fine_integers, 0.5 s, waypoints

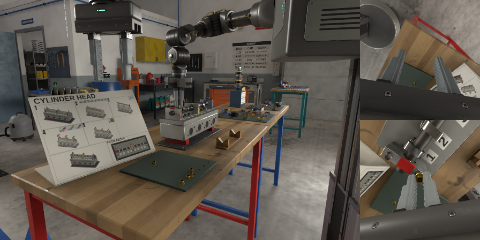R 496 -324 192, 0 0 -100, -82 -58 0, 12. L 447 280 336, 0 1 -100, 100 5 0, 48. Base. Camera 196 679 343, 28 -94 -21, -96 -28 0
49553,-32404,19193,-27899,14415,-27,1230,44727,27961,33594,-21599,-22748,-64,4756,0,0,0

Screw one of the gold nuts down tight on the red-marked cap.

49637,-32289,19165,-14348,27935,25,30,44737,28051,33516,-21603,-22755,-53,4756,-3,0,0
